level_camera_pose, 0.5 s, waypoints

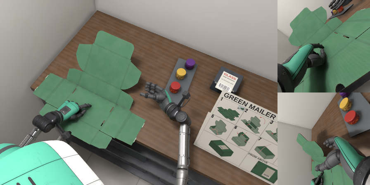R 80 990 617, -94 -4 35, 28 51 81, 89, tips 15 -5 124, 21 99 125, 4 99 125, -13 99 122, -28 99 105. L -226 1136 556, 20 95 24, -58 31 -75, 0, tips 32 -78 95, 29 -112 121, 5 -40 64, -10 -37 59, -22 -38 55. Base. Camera 1124, 4 85 52, 100 -5 0
R520747404406496535528551581089t500500500i500500500m500500500r500500500l500500500 L444784389520595524442531425000t500500500i500500500m500500500r500500500l500500500 B500500500

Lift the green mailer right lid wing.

R503753392407522529533517593051t500520500i500478500m500480500r500482500l500487504 L443779388515597519440524424000i495534505
